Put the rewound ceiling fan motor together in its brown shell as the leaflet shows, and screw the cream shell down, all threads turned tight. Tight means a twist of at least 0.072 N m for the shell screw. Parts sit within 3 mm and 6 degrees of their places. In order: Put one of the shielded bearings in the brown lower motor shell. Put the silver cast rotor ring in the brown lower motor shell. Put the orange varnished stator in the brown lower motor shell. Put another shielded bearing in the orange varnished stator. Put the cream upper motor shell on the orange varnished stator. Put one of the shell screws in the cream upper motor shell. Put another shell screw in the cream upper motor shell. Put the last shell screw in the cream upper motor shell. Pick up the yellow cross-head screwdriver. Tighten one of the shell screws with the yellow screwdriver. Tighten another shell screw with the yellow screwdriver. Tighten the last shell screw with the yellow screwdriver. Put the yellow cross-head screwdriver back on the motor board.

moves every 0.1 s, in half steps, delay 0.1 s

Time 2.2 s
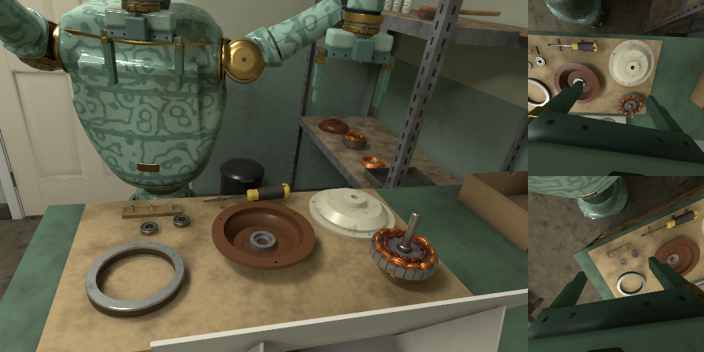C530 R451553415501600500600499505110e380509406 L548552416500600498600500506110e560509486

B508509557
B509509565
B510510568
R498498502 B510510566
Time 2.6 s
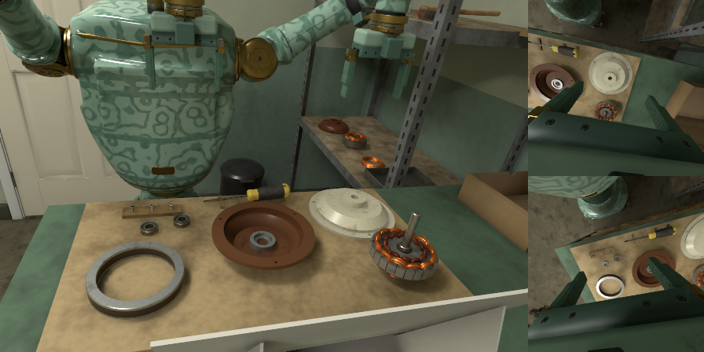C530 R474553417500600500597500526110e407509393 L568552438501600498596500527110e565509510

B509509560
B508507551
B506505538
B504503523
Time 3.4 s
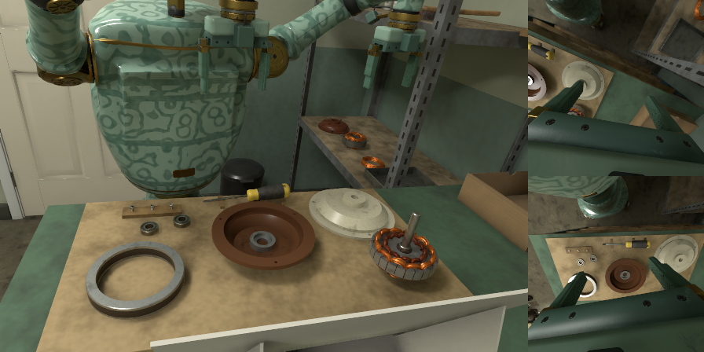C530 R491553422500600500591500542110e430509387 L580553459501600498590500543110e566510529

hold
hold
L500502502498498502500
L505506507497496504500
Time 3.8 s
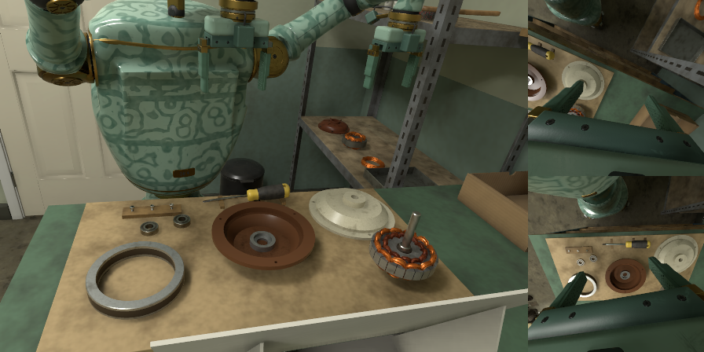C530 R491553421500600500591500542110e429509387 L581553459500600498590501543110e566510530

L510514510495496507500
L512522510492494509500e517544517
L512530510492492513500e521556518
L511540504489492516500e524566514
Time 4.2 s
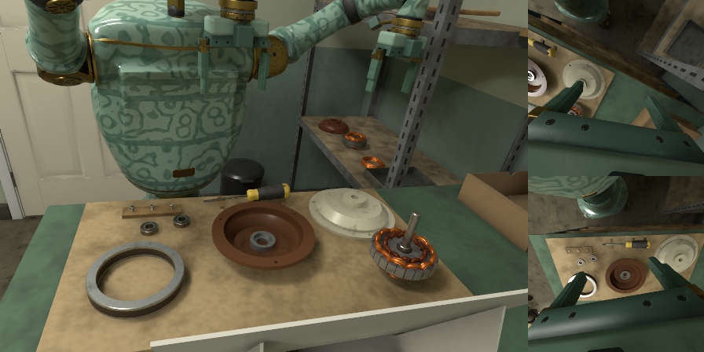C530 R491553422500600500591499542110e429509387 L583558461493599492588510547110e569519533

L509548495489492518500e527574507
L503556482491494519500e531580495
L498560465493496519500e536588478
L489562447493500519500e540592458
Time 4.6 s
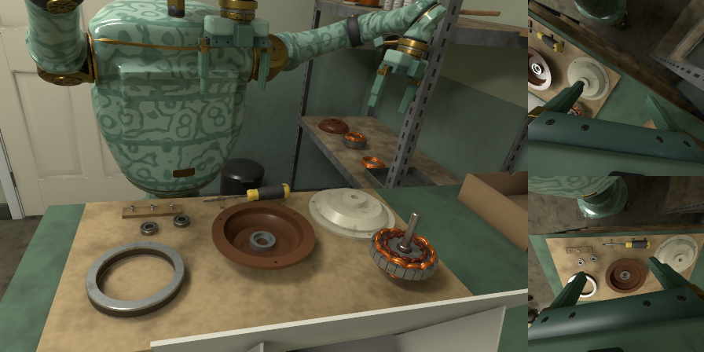C530 R491553422500600500591499542110e429509387 L584570457479596484583526550110e576537532

L480560429495506517500e539584440
L470550416498510514500e536568421
L460542406503512509500e533552406
L453528400504516501500e525532395
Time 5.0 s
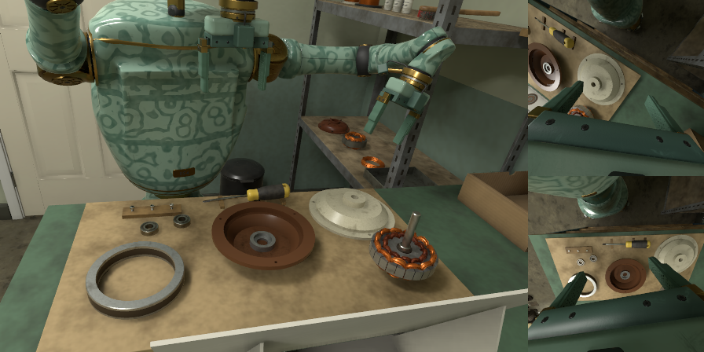C530 R491553422500600500591500542110e429509387 L579582439467593485582536544110e583552515

L447516397505520493500e518514385
L448504405506518487500e509494390
L452494416505516481500e502478399
L459488424506514477500e494466408
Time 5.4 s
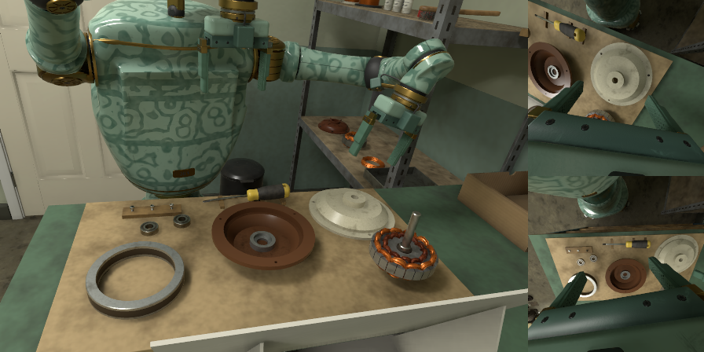C530 R491553421500600500591500542110e429509387 L567583418474596494590526534110e586552490

L465482435505512474500e488460417
L473480448503510474500e485456434
L479480460502506478500e484462444
L485482469502504480500e485466459
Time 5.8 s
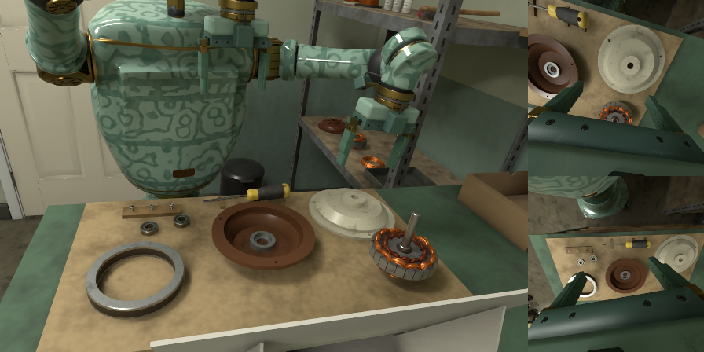C530 R491553421500600500591500542110e429509387 L561580407490600499596510528110e583545477

L491486480501504484500e487472469
L496490489499502492500e493484484
L497494495
hold
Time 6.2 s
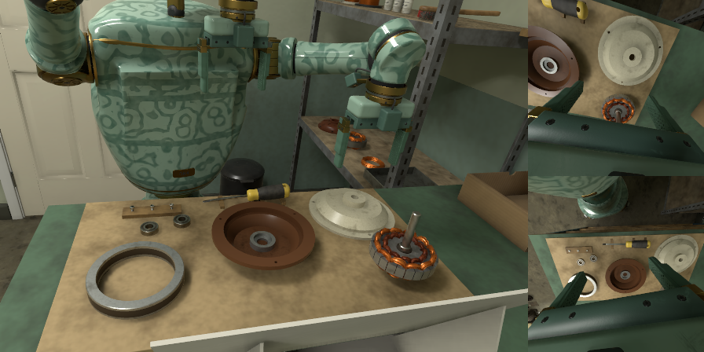C530 R491553422500600500591500542110e429509387 L559578403500600500597500526110e580539470

L500498502500500500500
L500500502
hold
hold
L500498502
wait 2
R493516493500506500491 L506498487500500498484
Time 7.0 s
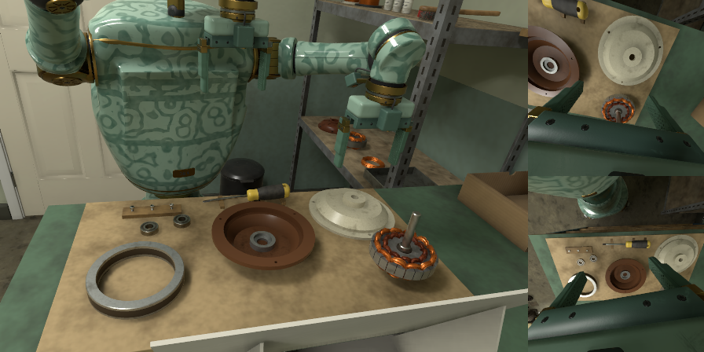C530 R491553422500600500591500542110e429509387 L560578403500600500597500526110e580539470

R485534483500512500471 L517500471500502498460
R473558469500520500500 L530502446500502500460
R467578460500526500480 L543502428500502500475
R461586455500528500500 L549502417498502500500
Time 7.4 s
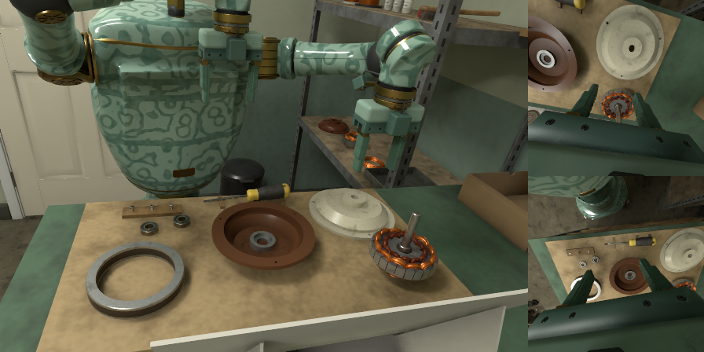C530 R488561418500600500594500533081e426513382 L563578396500600500597500525062e578539465

R461586455500530500495 L549502417498502498500
R461586457500530500500 L543508428498502498500
R461586457500528502500 L533512443
R463586457498528502500 L520514467498502498500
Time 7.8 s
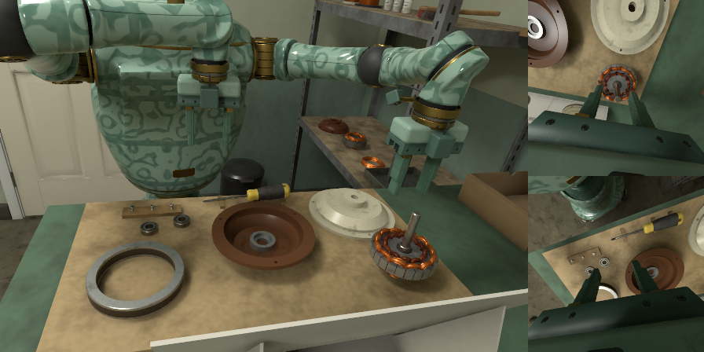C530 R479583407500600501600500509056e414529372 L575579377499600501597501524047e566541445

R463586457498530500500e457562478 L508512487
R466580461500526500500 L502506498
R473572469500520500500
R485552481498512500500
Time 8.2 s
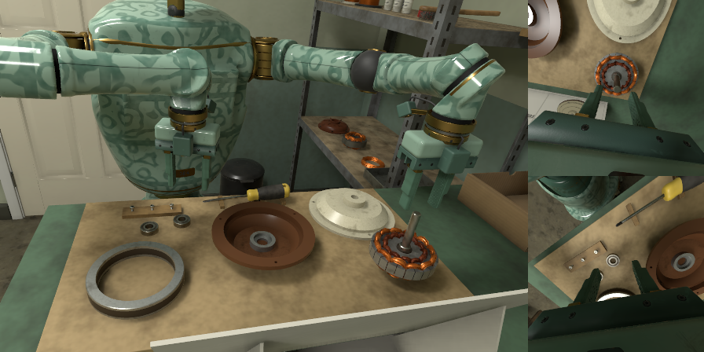C530 R471602398500600501599500488056e405542368 L577581374500600500597500523047e565542444

R493528493
R498512500
hold
hold
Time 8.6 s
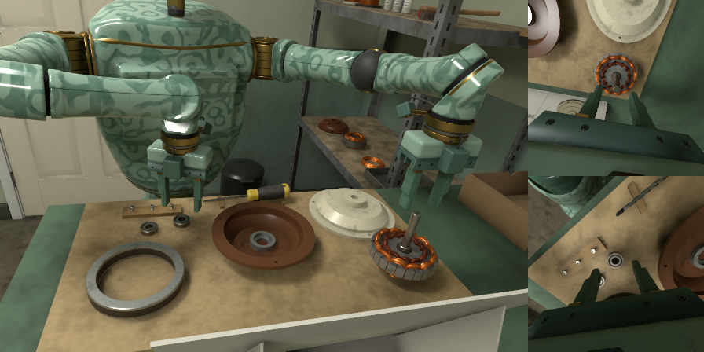C530 R470608396500600500599500484056e404544367 L577582374500600500597500523047e565542444

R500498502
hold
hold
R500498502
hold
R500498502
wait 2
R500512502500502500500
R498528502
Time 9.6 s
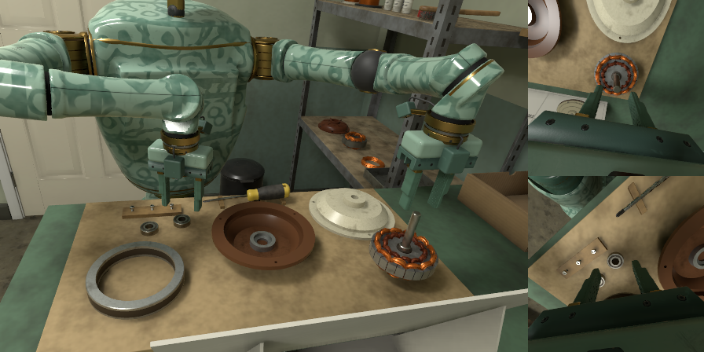C530 R470608396500600500599500484056e405544367 L577582374500600500597500523047e565542444

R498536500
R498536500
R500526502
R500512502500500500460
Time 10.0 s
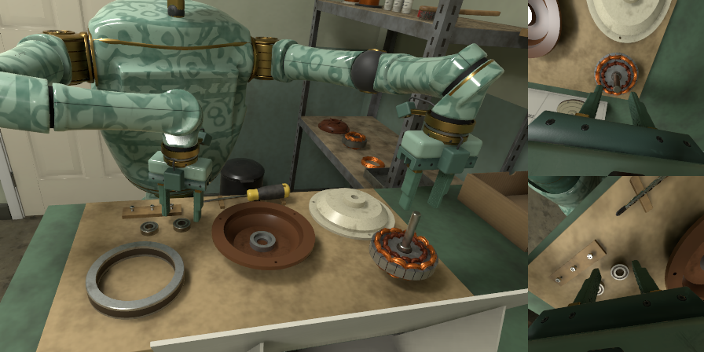C530 R469615396500600500599500484056e405548367 L577582374500600500597500523047e565542444

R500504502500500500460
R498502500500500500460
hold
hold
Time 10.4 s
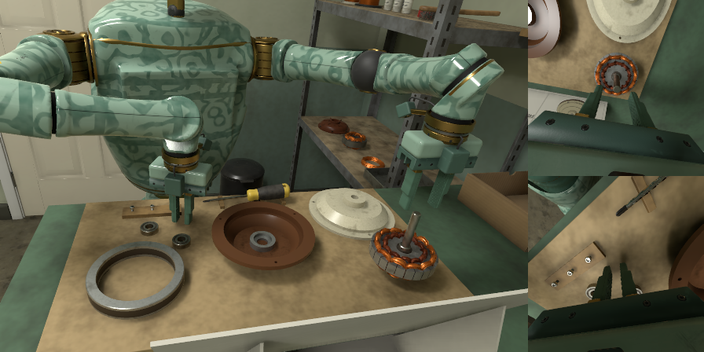C530 R469617396500600500599500484016e405549367 L577582374500600500597500523047e565542444

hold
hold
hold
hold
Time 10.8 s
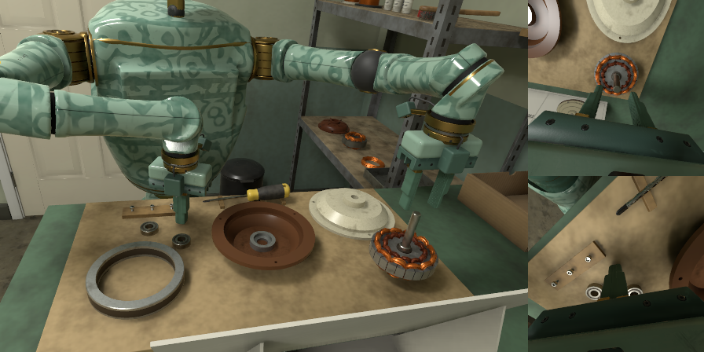C530 R469617396500600500599500484000e405549367 L577582374500600500597500523047e565542444

R500484500
R501468496500504498540
R506456477500518498540
R512456455500532500540
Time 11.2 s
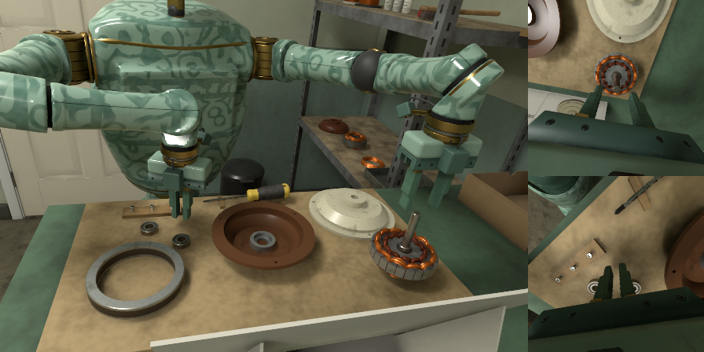C530 R470611394500600500598500478040e404546367 L577581374500600500597500523047e565542444

R513468439500540500516
R513484437498540500500
R510498457498528500500
R505508483500514500500
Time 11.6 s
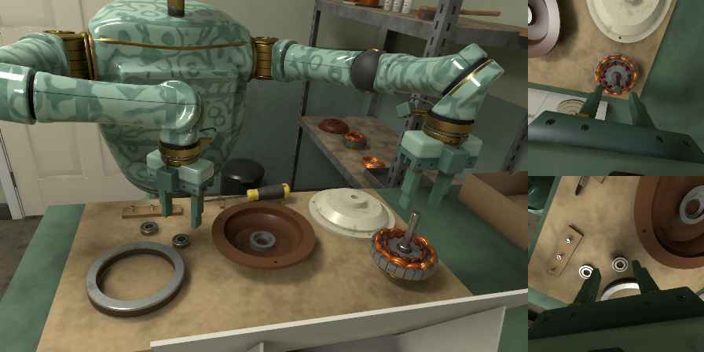C530 R472607382500600500588500453056e403544367 L577582374500600500597500523047e565542444

R501508496
hold
hold
hold
R498512500
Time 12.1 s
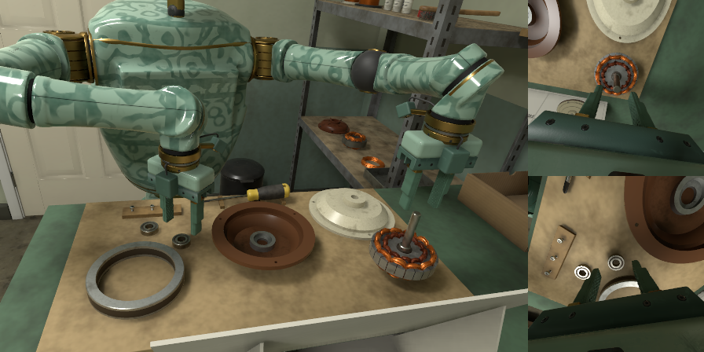C530 R473608381500600500587500451056e403545367 L577582374500600500597500523047e565542444

R498526500
R498534500
R498534498498500500500
R498524500
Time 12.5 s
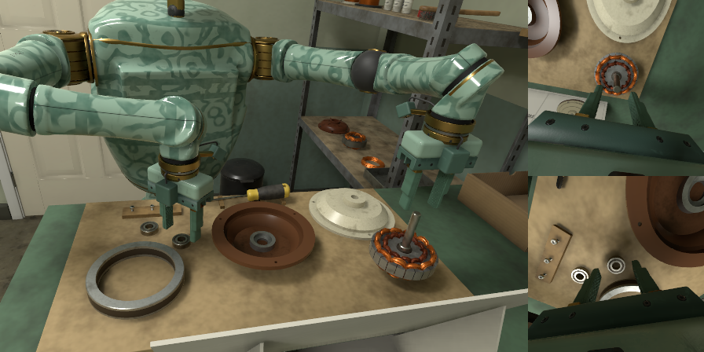C530 R472614381500600500587500451056e403549367 L577582374500600500597500523047e565542444

R500512502500498500460
R500504502500498500460
R500502500500500500462
hold
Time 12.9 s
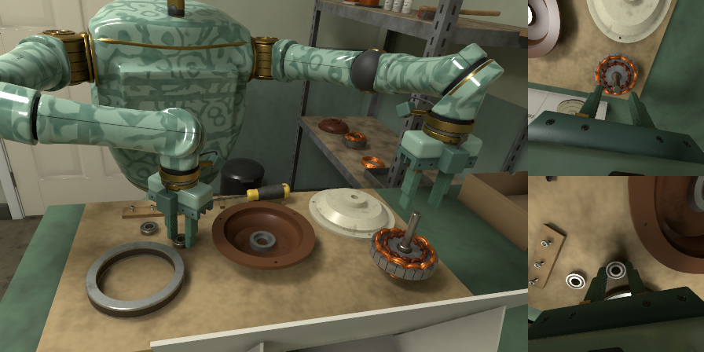C530 R472617380500600500587500451033e403550367 L577581374500600500597500523047e565542444

hold
hold
R498490500
R500478500
R509458504
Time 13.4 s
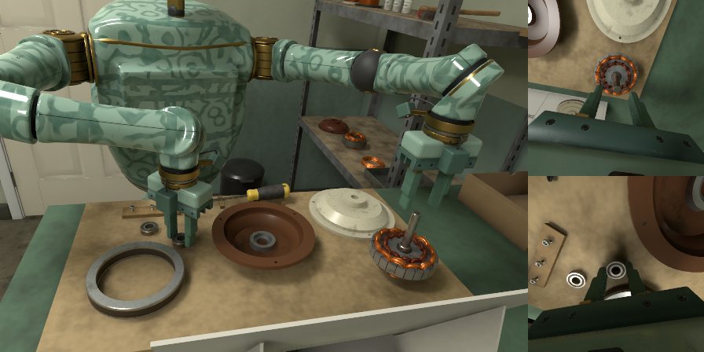C530 R472615380500600500587500451033e403549367 L577582374500600500597500523047e565542444

R524442504
R550444505
R576458507
R594478509e588496520 L500500500
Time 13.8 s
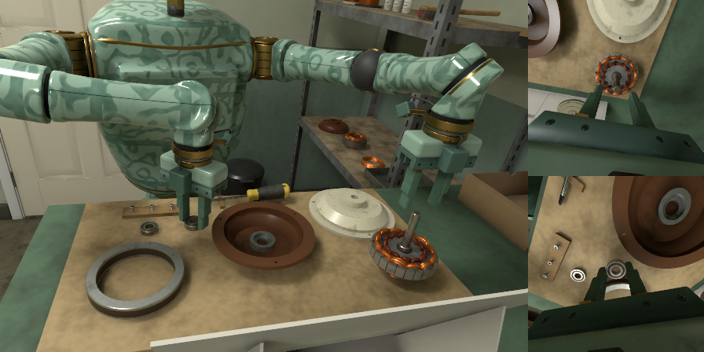C530 R480605381500600500587500451033e408543368 L577581374500600500597500523047e565542444

R600492508
R602498508498500498500
R598502507
R574518505
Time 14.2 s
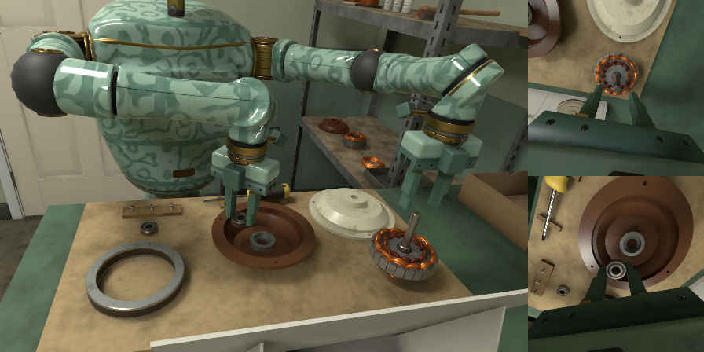C530 R505603382499600500587501451033e434543376 L577582374500600500597500523047e565542444

R548532502
R522530502
R506524501
hold
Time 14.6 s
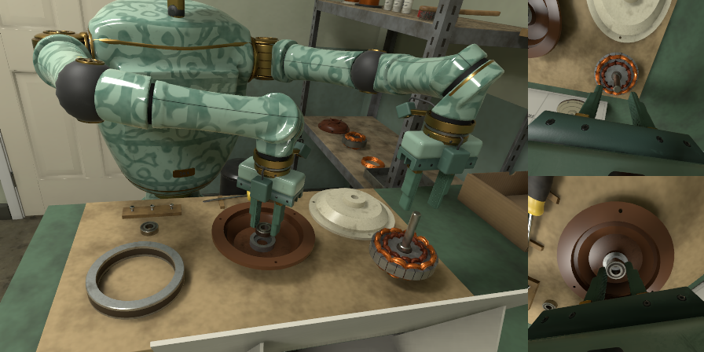C530 R512609383500600500587500451033e440546380 L577582374500600500597500523047e565542444

R498504500
hold
hold
hold
R498502502
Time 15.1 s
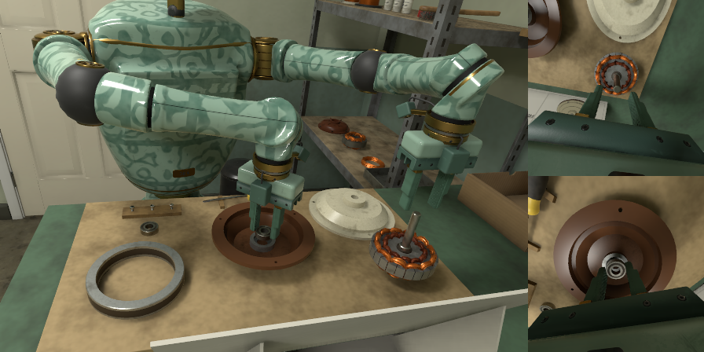C530 R512610382500600500587500451033e440547379 L577582374500600500597500523047e565542444

R498504502
R498506502
R498506502
R498506500
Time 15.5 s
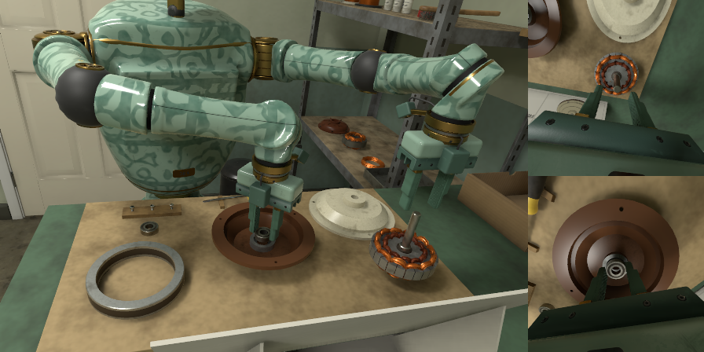C530 R511611383500600500587500451033e440548379 L577582374500600500597500523047e565542444

R498504500
R500504502
R500504502
R500504502
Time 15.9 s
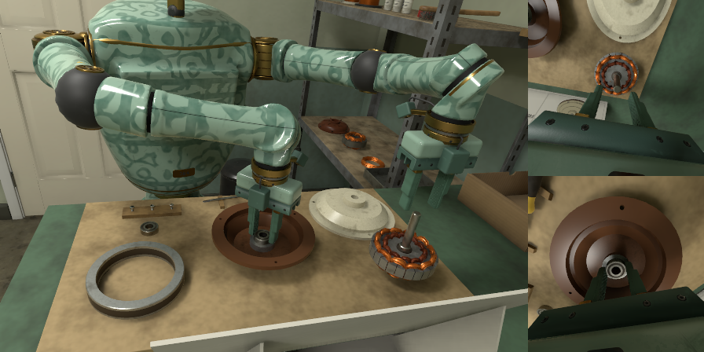C530 R511613382500600500587500451033e440549379 L577582374500600500597500523047e565542444

R500504500
R500506500
R500506502
hold
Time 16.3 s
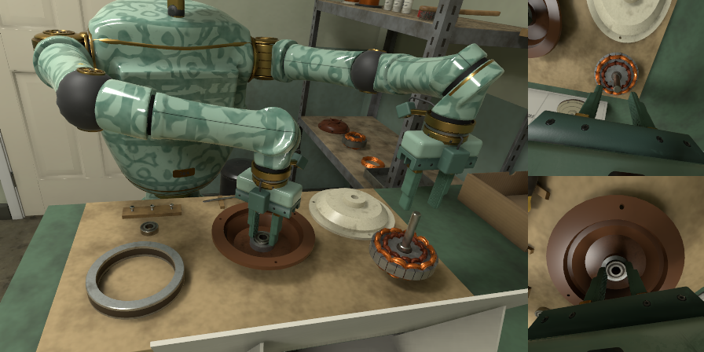C530 R511614382500600500587500451033e440550379 L577581374500600500597500523047e565542444

R500498502
hold
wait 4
R500500502500500500513
hold
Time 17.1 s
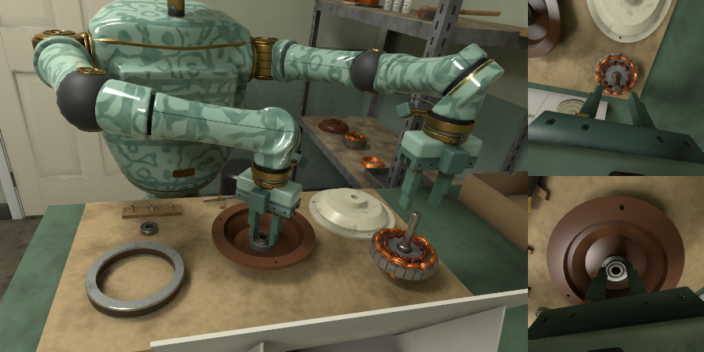C530 R511614382500600500587500451034e440550379 L577582374500600500597500523047e565542444

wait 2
R498496500
R498486502
R496472499500498500504
R485458493500494500500
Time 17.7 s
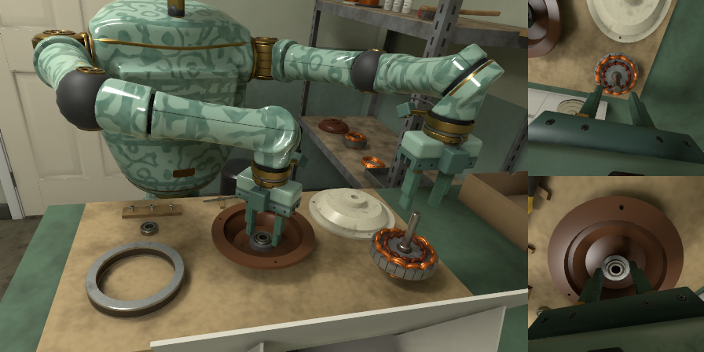C530 R511612383500600500587500452046e440548379 L577582374500600500597500523047e565542444

R467456482500488500515
R439470467500478500500
R418488457500470500515
R409496451500466500500
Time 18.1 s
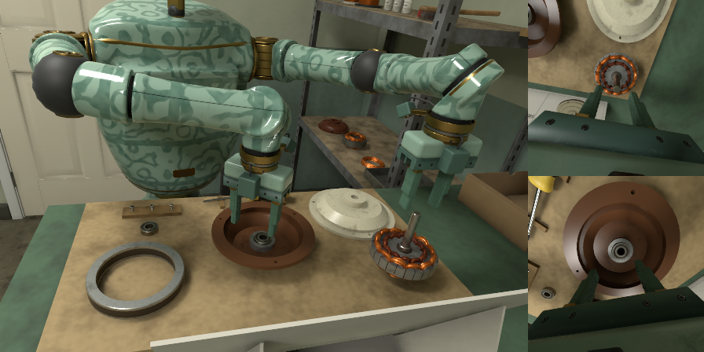C530 R501605377501600500593499463079e427542373 L577582374500600500597500523047e565542444

R407498449500464502506
R406500449500464502500
R406500449502464502500
R406498449502464502500
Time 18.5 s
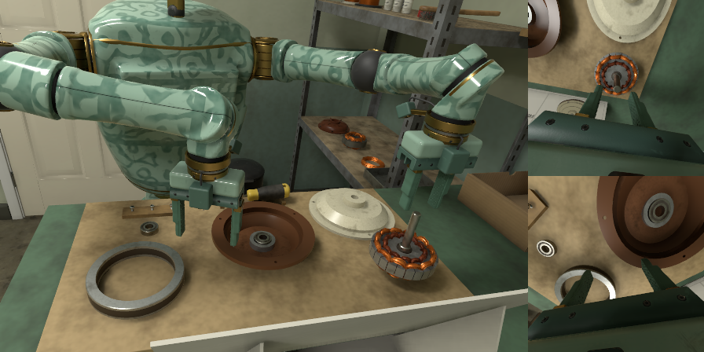C530 R481604366501600499599499490086e407540368 L577582374500600500597500523047e565542444

R409500451500464502500
R418506457500470502500
R437510466500478502500
R465512480500486502500
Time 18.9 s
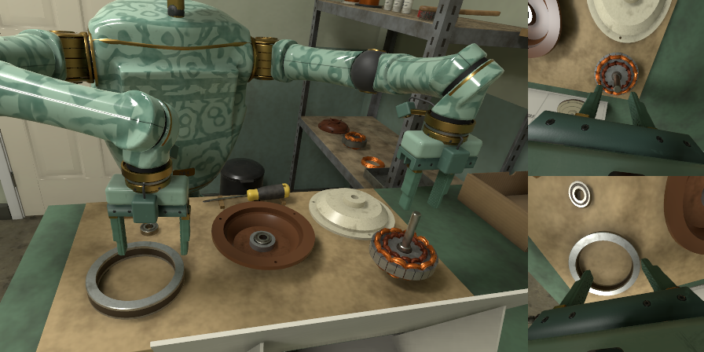C530 R464605357501600500599499513086e393539368 L576582374500600500597500523047e565542444

R487512492
hold
R500500502500500500500
hold
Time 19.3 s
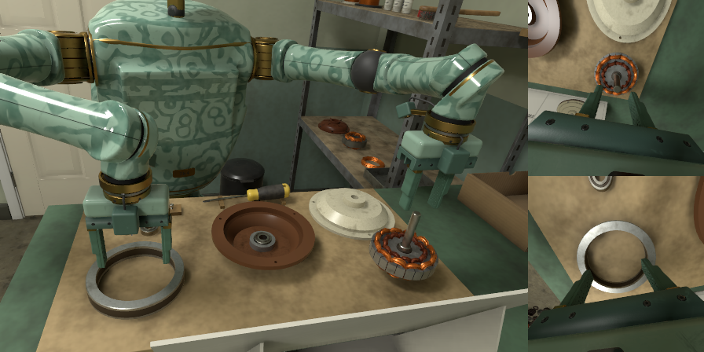C530 R459607355500600500598500519086e390539368 L577582374500600500597500523047e565542444

hold
R500512500
R500528500
R500536500
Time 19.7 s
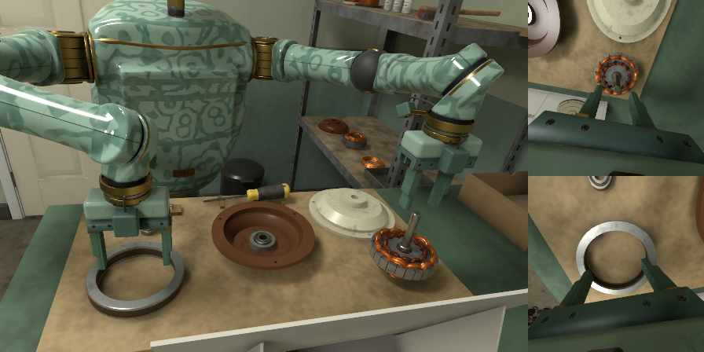C530 R459610355500600500598500519086e390541368 L577582374500600500597500523047e565542444

R500534502
R500524502
R500510502500500500524
R500504500
